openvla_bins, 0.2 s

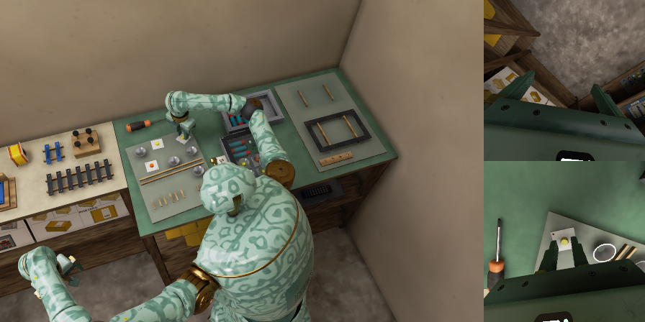R -244 -109 1596, -4 53 85, 84 48 -26, 26. L -556 385 1214, -4 53 85, -56 69 -46, 110. Base. Camera 2138, 5 -53 -85

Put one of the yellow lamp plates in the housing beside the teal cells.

127 131 134 128 128 128 60 128 128 128 128 128 128 255 128 128 128
